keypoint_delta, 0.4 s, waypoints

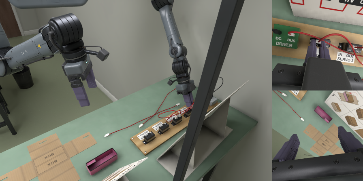R -150 369 480, 16 99 -5, -3 -5 -100, 94. L 300 637 742, 31 86 -41, -79 0 -61, 11. Base. Camera 708, 1 60 80, 100 -2 0

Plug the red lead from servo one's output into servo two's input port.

R500500500500500500500500500 L499507501509501507492501494
